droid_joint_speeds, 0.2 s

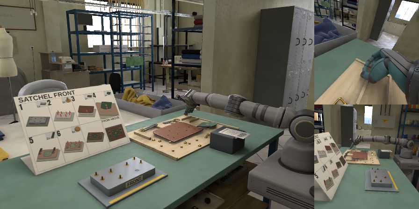R joints -15 80 -66 37 28 45 94, 739 -149 31, 53 -3 -85, 6 -100 7, 0, tips 15 32 91, 16 46 92, 5 37 57. Torso joints 496. Base. Camera -170 975 450, 70 -67 -24, -69 -72 -1

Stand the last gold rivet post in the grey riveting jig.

[-0.68, -0.49, -0.03, 0.93, -0.05, -0.18, -0.28, 1.00, 0.000, 0.000, 0.000, 0.000, 0.000, 0.000, 0.000, 0.000, 0.000, 0.000, 0.000, 0.000, 0.00]
